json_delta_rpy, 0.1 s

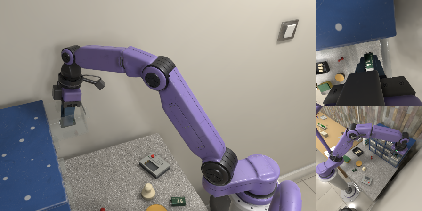R 594 63 248, 17 17 -97, 71 -71 0, 25. Camera 62 661 878, 28 -74 -61, -93 -36 1

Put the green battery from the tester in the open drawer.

{"arm": {"position": {"x": 0.1, "y": 0.2, "z": -4.2}, "grip": 0.00}}
